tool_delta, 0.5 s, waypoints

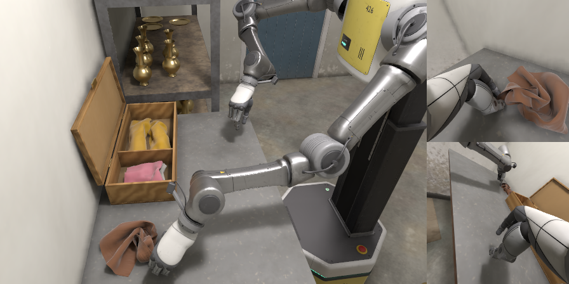R 103 660 965, -3 100 -7, -57 -7 -82, 21, tips 14 25 134, 16 77 135, 7 47 80, -11 43 72. L -150 725 438, -36 91 22, 41 -5 91, 1, tips 16 -38 134, 17 -64 135, 7 -47 80, -11 -43 71. Base. Camera 742, 0 61 79, 100 0 0

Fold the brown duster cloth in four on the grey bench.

R500500500500500500501t500500500i500500500m500500500r500500500 L502500501500500500499t502492500i501508500m500500500r500499500 B500500500
